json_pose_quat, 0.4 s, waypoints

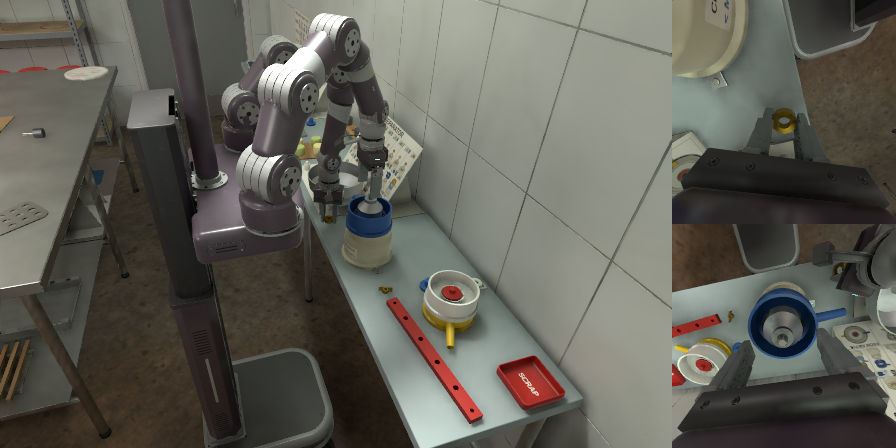R 376 52 1052, -1 -1 -100, 0 100 -1, 87. L 304 210 847, 0 0 -100, -89 46 0, 31. Base. Camera -42 -945 1688, 25 77 -58, 95 -30 1
{"right": {"position": [0.376, 0.052, 1.052], "rotation": [0.003, -0.001, -1.000, 0.003], "gripper": 0.087}, "left": {"position": [0.304, 0.210, 0.847], "rotation": [0.002, -0.521, 0.853, 0.000], "gripper": 0.031}, "base": [0.000, 0.000, 0.000]}

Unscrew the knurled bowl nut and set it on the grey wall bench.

{"right": {"position": [0.376, 0.050, 1.051]}, "left": {"position": [0.305, 0.208, 0.847], "gripper": 0.020}}
